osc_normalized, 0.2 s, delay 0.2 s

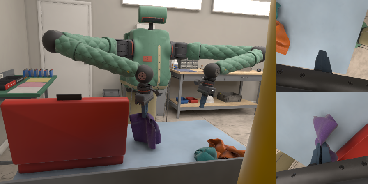R 685 -186 163, -6 8 -99, 76 -64 -10, 3. L 586 181 170, -1 -18 -98, -100 2 0, 0. Base. Camera 1623 -450 504, -95 23 -22, 22 97 4

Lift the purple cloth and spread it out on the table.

[0.034, -0.088, 0.002, 0.015, 0.012, -0.217, 0.96, 0.000, 0.000, 0.000, 0.000, 0.000, 0.000, 0.99, 0.000, 0.000, 0.000]
